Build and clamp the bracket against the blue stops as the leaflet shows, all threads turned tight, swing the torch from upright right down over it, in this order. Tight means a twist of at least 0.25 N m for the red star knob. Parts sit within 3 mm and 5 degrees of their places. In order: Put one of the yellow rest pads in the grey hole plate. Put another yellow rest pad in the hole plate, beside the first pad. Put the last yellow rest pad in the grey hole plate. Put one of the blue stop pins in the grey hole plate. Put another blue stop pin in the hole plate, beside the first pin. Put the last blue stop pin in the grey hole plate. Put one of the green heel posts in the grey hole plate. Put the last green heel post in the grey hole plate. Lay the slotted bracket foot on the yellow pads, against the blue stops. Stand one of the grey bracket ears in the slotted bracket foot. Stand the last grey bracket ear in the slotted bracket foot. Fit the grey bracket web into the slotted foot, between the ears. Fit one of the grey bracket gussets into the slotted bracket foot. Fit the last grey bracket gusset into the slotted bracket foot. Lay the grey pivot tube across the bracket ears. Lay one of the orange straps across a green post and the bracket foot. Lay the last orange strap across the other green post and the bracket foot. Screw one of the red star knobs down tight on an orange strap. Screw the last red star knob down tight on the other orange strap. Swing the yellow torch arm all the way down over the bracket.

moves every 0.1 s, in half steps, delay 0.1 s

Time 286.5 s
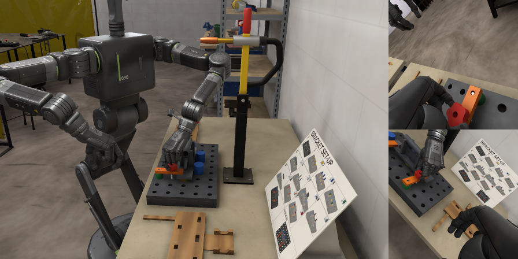C523 R432622476500600500599500517042t515518624i524575625m506575625r490540566l478539559e339561499 L481650526500600499565500576018t521475624i515430626m506455563r490457556l478459551e530572608

L499498504500524500500t491477493
L497498503500542500500
L497498503500538500500
Lt490476492
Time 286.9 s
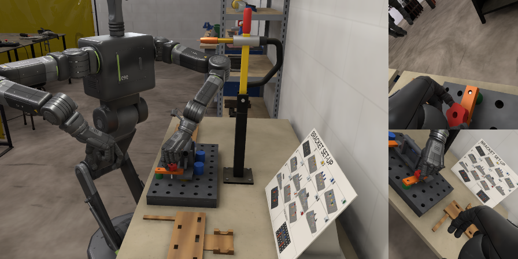C523 R432622476500600500599500516042t515518624i524575625m506575625r490540566l478539559e339561499 L480650526500600500577500564018t521476624i515431625m506455563r490457556l478459551e529577608

L500496503500506500500
hold
Lt489476492
Lt494488497i503514496
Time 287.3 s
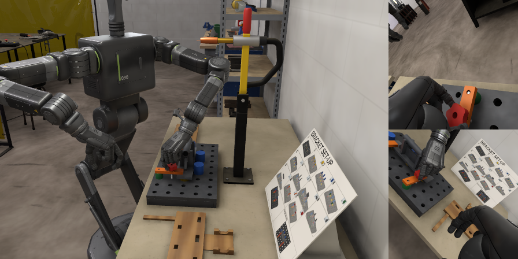C523 R432622476500600500599500516042t515518624i524575625m506575625r490540566l478539559e339561499 L480650526500600500578500563018t521476624i515430625m506455563r490457556l478459551e529577608

Lt501500500i500501500
Lt500501500i500499500
Lt499502500i500499500
Lt499502500i501498500
Lt499502500i500498500
Lt497508500i500491500m500501504r500501504l500500502
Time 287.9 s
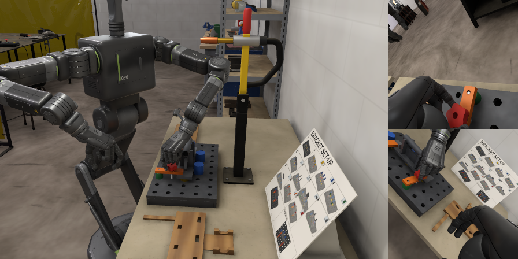C523 R432622476500600500599500517042t515518624i524575625m506575625r490540566l478539559e339561499 L480650526500600500579500562022t522479624i515428626m506455563r490457556l478459551e529577608

Lt496507500i500493500m500502507r500501503l500501503
Lt495506500m500502507r500502507l501502506
Lt496502500m500501507r500501504
Ll500500503
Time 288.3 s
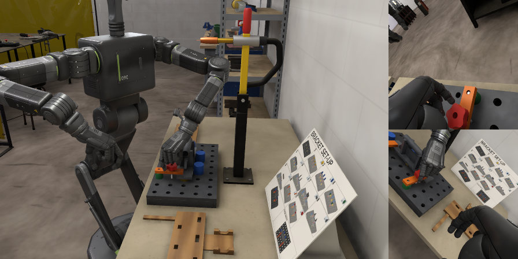C523 R432622476500600500599500517042t515518624i524575625m506575625r490540566l478539559e339561499 L480650526500600500579500562032t517486624i515420626m506457570r490459561l478460555e529577608

Lm500500503r500500502l500500502
Lr500500502l500500502
Lm500500501
Lr500500502
Ll501500501
hold
Lr500501501
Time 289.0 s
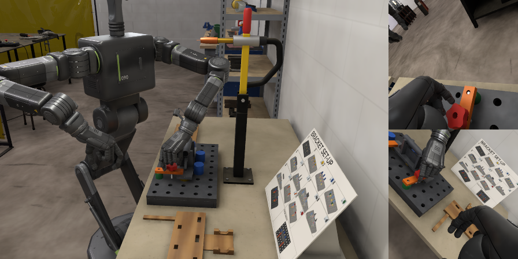C523 R432622476500600500599500517042t515518624i524575625m506575625r490540566l478539559e339561499 L480650526500600500579500562032t516486624i515420626m506457574r490459565l479461559e529577608

L500486503
L500464503
L503428506e513452507
L509396511500498500500e519428512
L522378526500492500500t499502500i500498500
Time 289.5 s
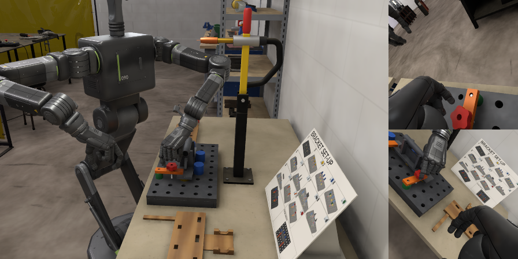C523 R432622476500600500599500517042t515518624i524575625m506575625r490540566l478539559e339561499 L481644527500600500579500562032t516486624i515420626m506457574r490460566l479461559e530573608

L538378547500484500500
L557402573500476500500
L576438597501468501500t500501500e544446619
L588476611501464501500e539460636
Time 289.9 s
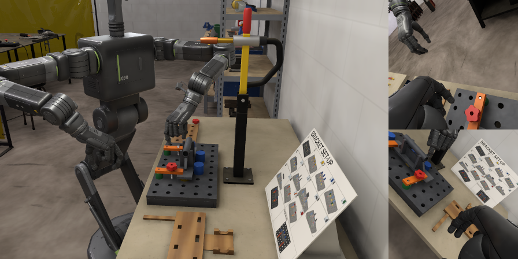C523 R432622476500600500599500517042t515518624i524575625m506575625r490540566l478539559e339561499 L487623534501600499573500569035t515487624i515419626m506457574r490460566l479461560e536559619

L595500615501462501500
L592514615501462501500
L592518615501462501500
L591518613501462499500e494502643
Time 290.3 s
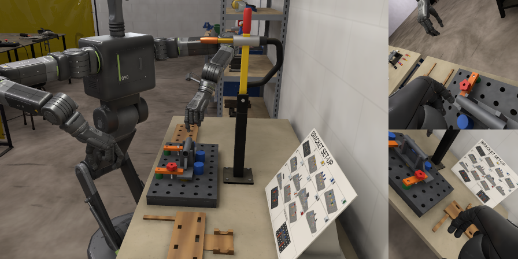C523 R432622476500600500599500517042t515518624i524575625m506575625r490540566l478539559e339562499 L504621555500600500554501584035t515488624i515419626m506457574r490460566l479461560e542554646

L594518613501462499500e481502639
L594516613501462499500e471508635
L595518615501462501500e460518633
L591516611500464500500e454516619
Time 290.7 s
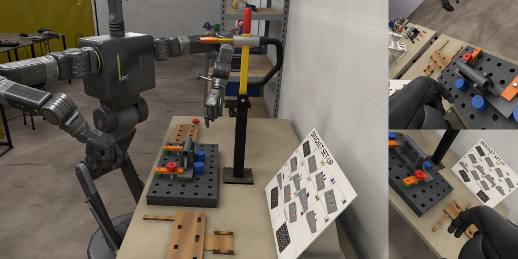C523 R432622476500600500599500516042t515518624i524575625m506575625r490540566l478539559e339561499 L523625579500600500528500596035t515488624i515419626m506457574r490460566l479461560e537556680

L588518608500464500500
L575514593501470499500
L559512572503476500500
L538506544503484500500
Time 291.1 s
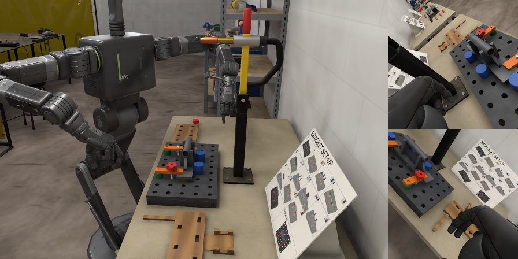C523 R432621476500600500599500517042t515518624i524575625m506575625r490540566l478539559e339561499 L538628599500600499507501600035t515488624i515419626m506457574r490460566l479461560e528559697

L519502521
hold
hold
hold
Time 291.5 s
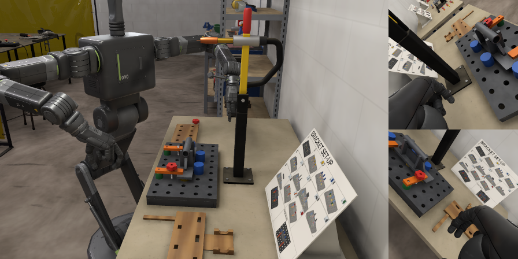C523 R432621476500600500599500517042t515518624i524575625m506575625r490540566l478539559e339561499 L542628603500600500501500600035t515488624i515419626m506457574r490460566l479461560e526560699

hold
hold
L501500499
L500500497
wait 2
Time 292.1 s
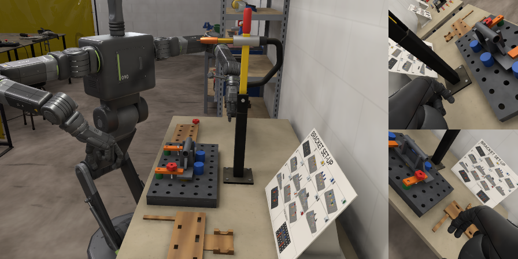C523 R432621476500600500599500517042t515518624i524575625m506575625r490540566l478539559e339561499 L542629603500600501501499600035t515488624i515419626m506457574r490460566l479461560e526560699

hold
B499499501
B493495506
B482488516
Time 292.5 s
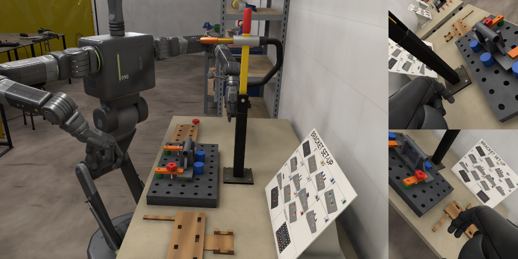C523 R432622476500600500599500517042t515518624i524575625m506575625r490540566l478539559e338561499 L541629603499600501501499600035t515488624i515419626m506457574r490460566l479461560e525560699

B468478528
B458470538
B452465543
B451465544
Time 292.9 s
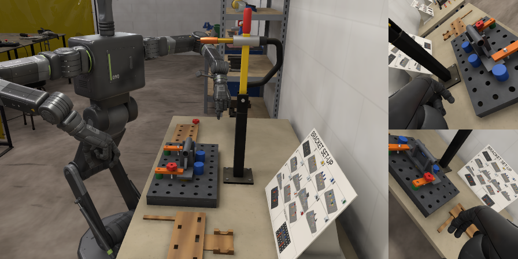C523 R427621479500600500597500525042t515518624i524575625m506575625r490540566l478539559e333561495 L525629614499600500493500600035t515488624i515419626m506457574r490460566l479461560e506560707

B454468540
B462474534
B474481524
B487491513
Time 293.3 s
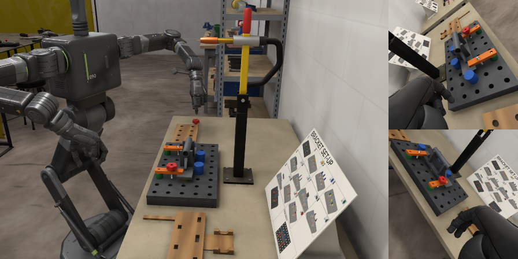C523 R418621481500600500594500535042t515518624i524575625m506575625r490540566l478539559e324561487 L501628626500600500482500598035t515488624i515419626m506457574r490460566l479461560e472560718

hold
hold
hold
hold
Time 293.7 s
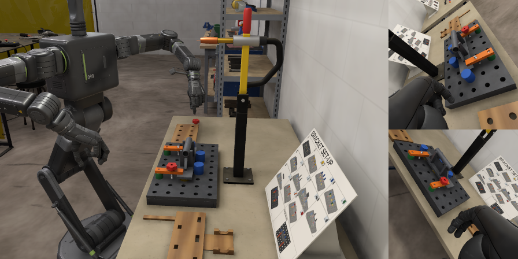C523 R420622482500600500593500537042t515518624i524575625m506575625r490540566l478539559e324561485 L501629628499600500481499598035t515488624i515419626m506457574r490460566l479461560e466560719

hold
hold
hold
hold
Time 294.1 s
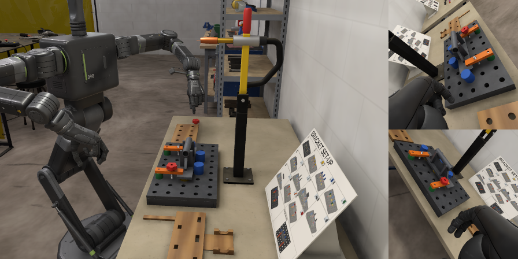C523 R419621482500600500593500536042t515518624i524575625m506575625r490540566l478539559e323561486 L500628628500600500481500598035t515488624i515419626m506457574r490460566l479461560e466560719

hold
L502510521500490500500
L504520545500478500500
L505536579500464500500
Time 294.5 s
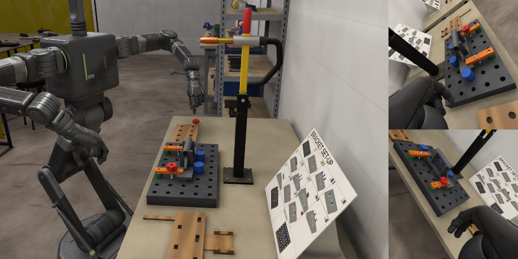C523 R419622482500600500593500536042t515518624i524575625m506575625r490540566l478539559e323561486 L500630631500600501475499597035t515488624i515419626m506457574r490460566l479461560e463560722

L507546600500454500500
L509556619500444500500
L511560626500440500500
L512560627500440500500
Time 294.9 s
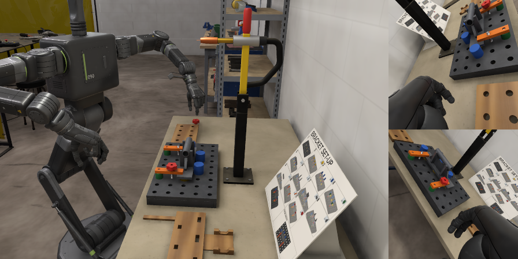C523 R419621482500600500593500536042t515518624i524575625m506575625r490540566l478539559e323561486 L502640652499600500444500583035t515488624i515419626m506457574r490460566l479461560e448563731

L512558624500440500500e426506532
L511560626500440500500
L511560626501440499500
L510556620501442499500e462500511
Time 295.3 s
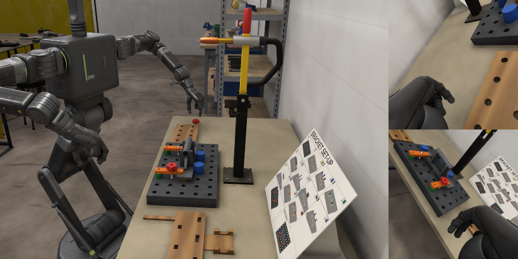C523 R419621482500600500593500536042t515518624i524575625m506575625r490540566l478539559e323562486 L503650673499600499420500559035t515488624i515419626m506457574r490460566l479461560e438563736

L510552611501446499500e475500506
L508542587500456500500e486500503
L508532565500468500500e489504503
L505516532500482500500
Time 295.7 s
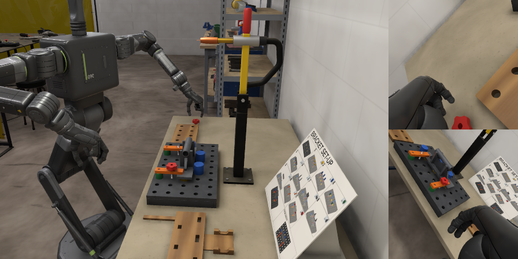C523 R419621482500600500593500536042t515518624i524575625m506575625r490540566l478539559e323561486 L504660694500600499404500529035t515488624i515419626m506457574r490460566l479461560e432564737

L503506514
hold
hold
L501498499
L501508499
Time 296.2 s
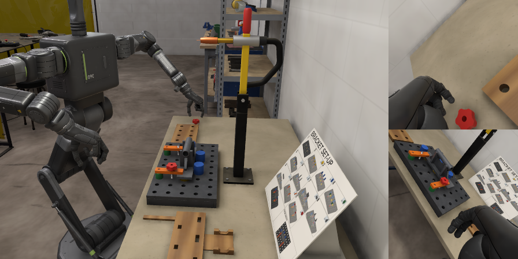C523 R419621482500600500593500536042t515518624i524575625m506575625r490540566l478539559e323561486 L504661696500600500403500525035t515488624i515419626m506457574r490460566l479461560e431564737

L500524497e515504495
L501538496503500500500e528508491
L501542496e532508489
L501532499t500495500i500505500e525508491
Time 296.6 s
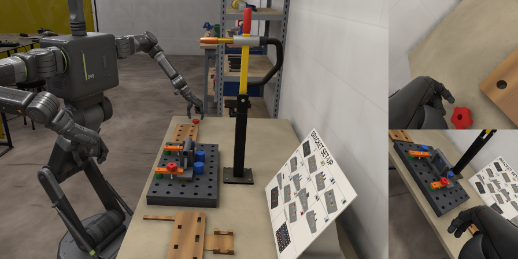C523 R419621482500600500593500536042t515518624i524575625m506575625r490540566l478539559e323561486 L504667695500600501403500525035t515488624i515419626m506457574r490460566l479461560e436565736

L500518500e517502494
Lt500495500e504500498
Lt500496500i500506500
Lt500496500i500506500
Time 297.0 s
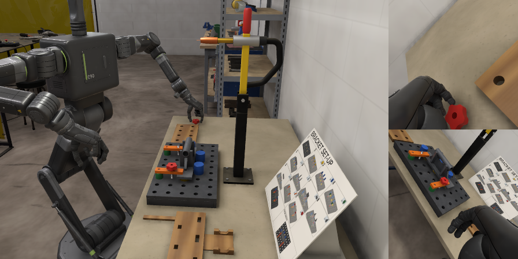C523 R419621482500600500593500536042t515518624i524575625m506575625r490540566l478539559e323561486 L504669695500600501403500525027t515483624i515424626m506457574r490460566l479461560e437566735

Lt500496500i500506500
Lt500496500i500507500
Lt500496500i500507500
Lt500498499i500504499
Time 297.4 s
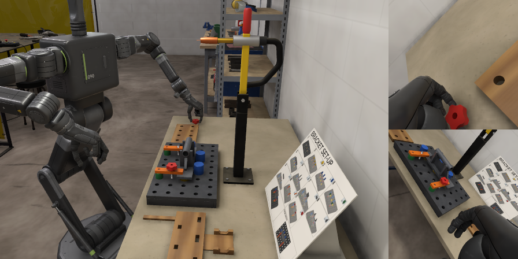C523 R419621482500600500593500536042t515518624i524575625m506575625r490540566l478539559e323561486 L504669695500600501403500525021t515480625i515430626m507457574r490460566l479461560e437566736

Lt500493499i501507498m500500499r500500499l500500499
Lt501489498i502511497m500500497r500500497l500500497
Lt501487498
L501488496t501487497i501512497m500500497r500500497
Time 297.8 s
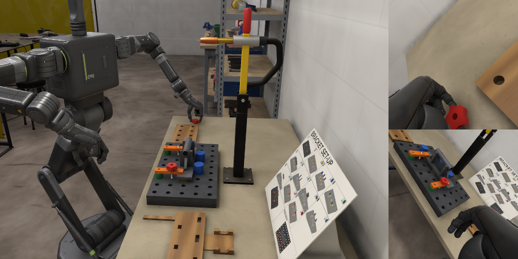C523 R419621482500600500593500536042t515518624i524575625m506575625r490540566l478539559e323561486 L504669695500600501403500525020t515479624i515431625m507457572r490460564l479461557e437566736

L500466492m500500497r500500497l501499498
Re499500501 L495452465m500500497l501499498e497472503
L488450425t501488498m500500497r500500497l501499498e520476497
L481454386500498500500m500500497r500500497l500500498e539488488
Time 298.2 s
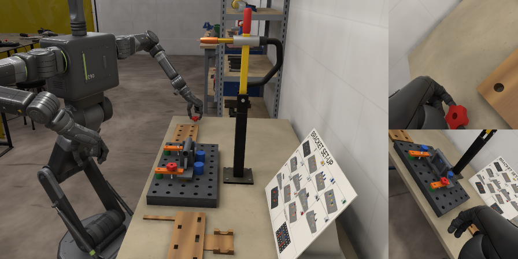C523 R419621482500600500593500536042t515518624i524575625m506575625r490540566l478539559e323561486 L503663692500600501403500525020t515479624i515431625m507457569r490460561l479460555e436563736

L479456368e553502479
L478456361499496501500m500500497r500499497l500500498
L478458361
L478458361500496500500
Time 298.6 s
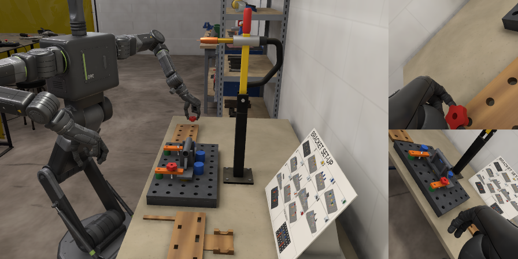C523 R419621482500600500593500536042t515518624i524575625m506575625r490540566l478539559e323561486 L499654664500600500403500523020t515479624i514431625m507457565r490459557l479460553e449563731

L476462362m500499498r499499499l500499499
L475464361500498500500
L473470359499498501500e614516388
L475474361500496500500m500499499r500498499l500499499e612512372
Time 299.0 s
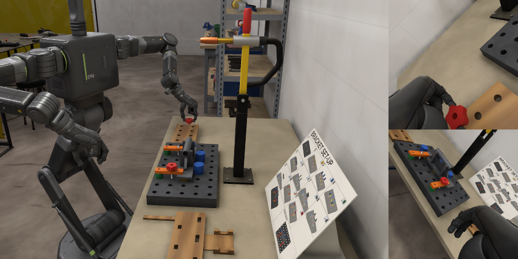C523 R419621482500600500593500536042t515518624i524575625m506575625r490540566l478539559e323561486 L495647638500600500402500521020t515479624i514431625m507456563r490459557l478459552e469566715

L475476358e603514356
L476478356500498500500e588514346
L475484358501498501500e570514338
L475488358e553514336
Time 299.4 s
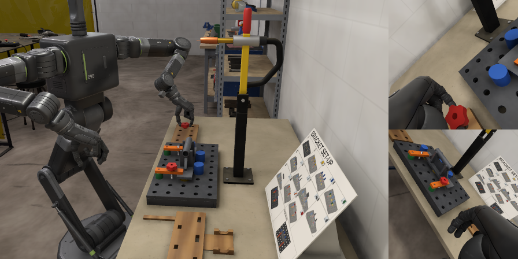C523 R419621482500600500593500536042t515518624i524575625m506575625r490540566l478539559e323561486 L491644615500600500402500520021t515479624i514431625m507455562r490457556l478458551e484568695

L473488359500496500500e535516341
L472490361e520514345
L475490369e504516358
L482502397e495518391
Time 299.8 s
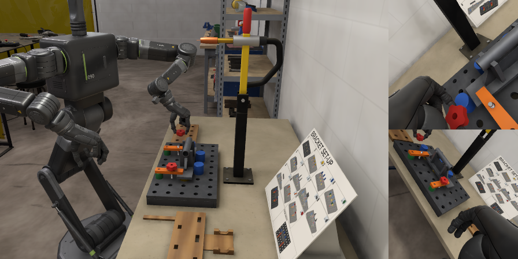C523 R419622481500600500593500536042t515518624i524575625m506575625r490540566l478539559e323561486 L486642588500600501402500518021t515479624i514431625m507455562r490457556l478458551e492570665

L488522439e492520432
L494532478497498500500
hold
hold
